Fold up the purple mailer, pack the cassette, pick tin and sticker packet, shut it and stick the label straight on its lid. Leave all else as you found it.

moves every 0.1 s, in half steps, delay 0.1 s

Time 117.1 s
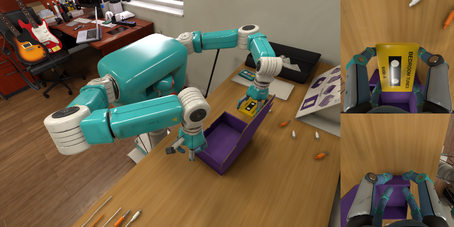C547 R510625323500600500502500600032t500477623i523500623m500523623r478500623e438573310 L585640383500600500600500500098t500556624i555500624m500445624r446500623e591590455

L414496426i479503499m497524499r526503498
L412496425498502499500i479503499m497524499r526503498
L412498425i479503499m497524499r526503498
L414496426500502500500i479503499m497524499r526503498
L420496432i479503499m497524499r526503498
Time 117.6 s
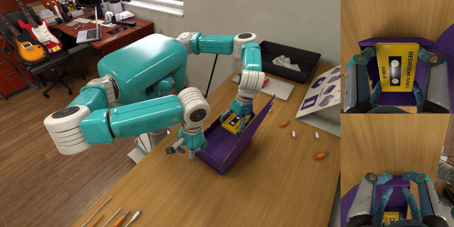C547 R510625323500600500502500600032t500477623i523500623m500523623r478500623e438573310 L562640362500600500600500499098t500556624i555500624m500445624r446500623e579590433

L450496460i479503499m497524499r526503498
L481498488i479504499m497523499r526503498
Lt499489500i479504499m497523499r526504498
Lt499489500i479504499m496523499r526504498
L500502500t499489500i479504499m496523499r526504498
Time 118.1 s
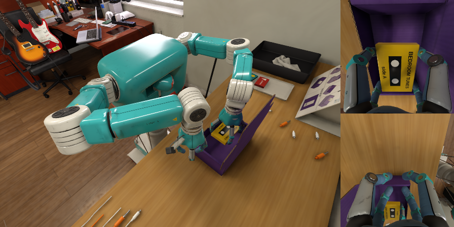C547 R510625323500600500502500600032t500477623i523500623m500523623r478500623e438574310 L551640353500600500600500498098t500556624i555500624m500445624r446500623e569591423

L500530500t499489500i479504499m496523499r526504498
L499560502499498502500t499489500i479504499m496523499r526504498
L499574502i479504499m496523499r526504498
L499574502500498500500i479504499m496523499r526504498
L498558501i480504499m496523499r526504498
